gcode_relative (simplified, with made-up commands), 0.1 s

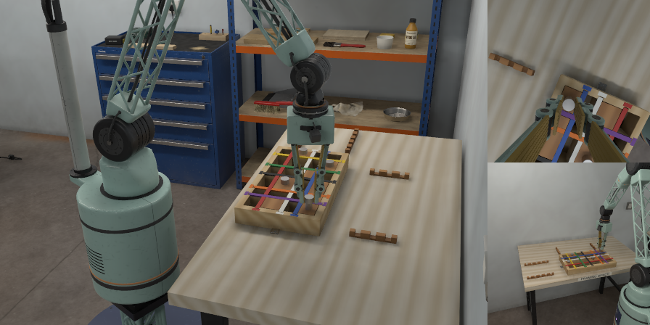R 253 -533 942, 0 0 -100, -65 76 0, 25. Base. Camera -787 -1360 1682, 62 65 -44, 71 -71 -4

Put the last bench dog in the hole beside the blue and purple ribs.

G91 G1 X0.0 Y0.0 Z-2.8 A0.0 B0.0 C0.0 S0.0
